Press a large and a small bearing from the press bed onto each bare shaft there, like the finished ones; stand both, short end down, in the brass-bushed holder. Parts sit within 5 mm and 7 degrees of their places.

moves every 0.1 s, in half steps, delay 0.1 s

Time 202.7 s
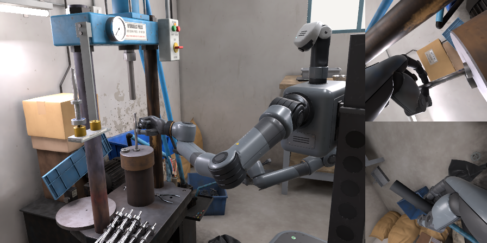C514 R581661617483501598520598503017t517530624i525563625m506564625r486564621e665625576 L447576543404503471529523407000t517461607i525438609m506455563r486457556e530585451

L499506506
L498504507
L498502507
L499500506
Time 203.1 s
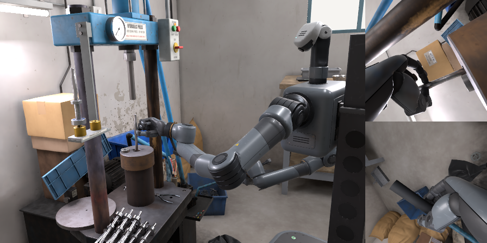C514 R581661617483501598520598503017t517530624i525563625m506564625r486564621e665625576 L447578544404503471529523407000t517461607i525438609m506455563r486457556e530586452

hold
hold
hold
L500500500
L500504500
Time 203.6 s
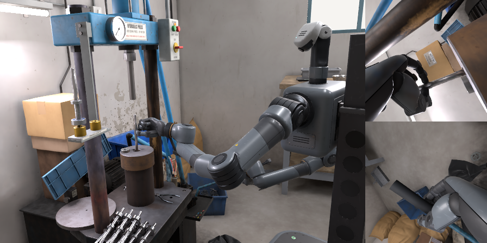C514 R581661617483501598520598503017t517530624i525563625m506564625r486564621e665625576 L446578544404503471529523407000t517461607i525438609m506455563r486457556e530586453

L502508499
L502510499
L502508499
L502506499
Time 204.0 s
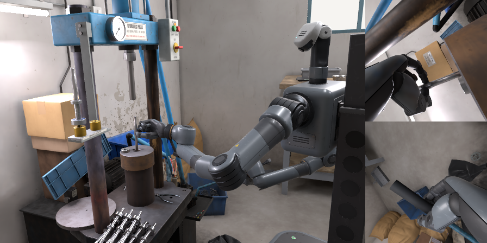C514 R581661617483501598520598503017t517530624i525563625m506564625r486564621e665625576 L447580544404503471529523407000t517461607i525438609m506455563r486457556e530587453

L500504500
L500502500
hold
hold
L500504500
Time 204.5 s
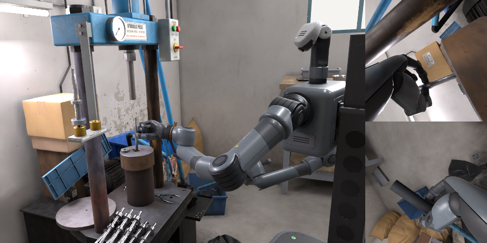C514 R581661617483501598520598503017t517530624i525563625m506564625r486564621e665625576 L447581544404503471529523407000t517461607i525438609m506455563r486457556e531587453

L500510500t502495498i499506497
L500516500t502496498i499505497
L502518499t502497499
L502520499i500504498
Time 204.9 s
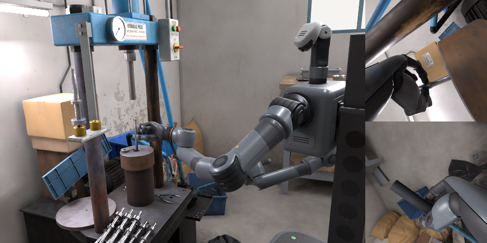C514 R581661617483501598520598503017t517530624i525563625m506564625r486564621e665625576 L446583544404503471529523407000t517461607i525438609m506455563r486457556e531588453

L500522500t501497499m500500501
L500522500498500501500t501498499i500503498r500500501
L500520500m500501502r500501501
L501516502
